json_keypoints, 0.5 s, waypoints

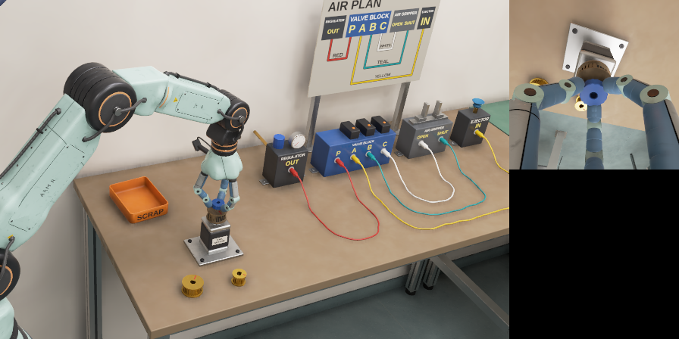R 539 140 1016, 0 1 -100, 97 -24 0, 25, tips 0 -21 145, 17 10 145, -18 11 145. Base. Camera -137 -1049 2031, 45 70 -55, 87 -48 11
{"arm": {"points": [538.9, 138.8, 1136.3, 517.6, 145.0, 1016.2, 561.1, 134.0, 1016.4], "thumb": [0.0, -20.8, 145.2], "index": [16.8, 9.7, 145.3], "middle": [-18.2, 10.7, 145.4]}, "base": [0.0, 0.0, 0.000]}

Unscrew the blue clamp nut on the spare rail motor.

{"arm": {"points": [538.2, 139.1, 1137.5, 528.4, 128.8, 1017.5, 549.3, 150.3, 1017.6], "thumb": [0.0, -5.8, 138.3], "index": [-2.2, -1.3, 134.3], "middle": [2.6, -1.5, 133.4]}}
